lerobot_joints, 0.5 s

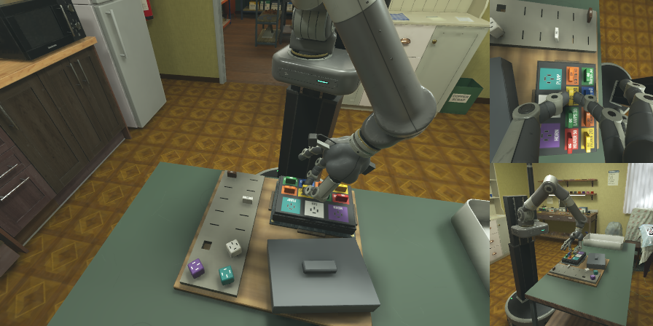R joints -3 49 45 115 -85 79 -134, 445 189 101, 6 -44 -89, -95 -31 9, 2, tips 0 -15 175, 30 95 176, 0 11 177, -30 95 176. Torso joints 836. Base. Camera 898 282 580, -61 -41 -68, -54 84 -1
{"j1.pos": -2.8, "j2.pos": 49.5, "j3.pos": 45.3, "j4.pos": 114.9, "j5.pos": -84.7, "j6.pos": 79.0, "j7.pos": -133.7, "grip.pos": 2, "thumb_x.pos": 0.0, "thumb_y.pos": -14.5, "thumb_z.pos": 174.7, "index_x.pos": 30.3, "index_y.pos": 94.8, "index_z.pos": 175.7, "middle_x.pos": 0.0, "middle_y.pos": 11.1, "middle_z.pos": 177.0, "ring_x.pos": -30.3, "ring_y.pos": 94.9, "ring_z.pos": 176.2, "t1.pos": 836.2, "forward.pos": 0.0, "left.pos": 0.0, "turn_left.pos": 0.0}

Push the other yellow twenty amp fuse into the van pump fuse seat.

{"j1.pos": -3.4, "j2.pos": 50.7, "j3.pos": 44.5, "j4.pos": 114.7, "j5.pos": -85.5, "j6.pos": 78.2, "j7.pos": -132.5, "grip.pos": 0, "thumb_x.pos": 0.0, "thumb_y.pos": 5.0, "thumb_z.pos": 164.7, "index_x.pos": 30.3, "index_y.pos": 94.9, "index_z.pos": 175.6, "middle_x.pos": 0.0, "middle_y.pos": -19.1, "middle_z.pos": 159.7, "ring_x.pos": -30.3, "ring_y.pos": 95.0, "ring_z.pos": 176.1, "t1.pos": 836.2, "forward.pos": 0.0, "left.pos": 0.0, "turn_left.pos": 0.0}
